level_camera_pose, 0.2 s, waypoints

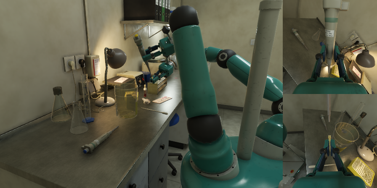R 64 243 1018, -68 42 -61, -73 -26 63, 2. L 16 100 904, -93 37 -4, -25 -54 80, 22. Camera 1343, 0 30 95, 100 1 0
R516561504432542439427474563002 L504525476407537496475446580022

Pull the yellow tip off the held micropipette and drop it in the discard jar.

R511561505426535443434475571000 L491522476405530497483454587000
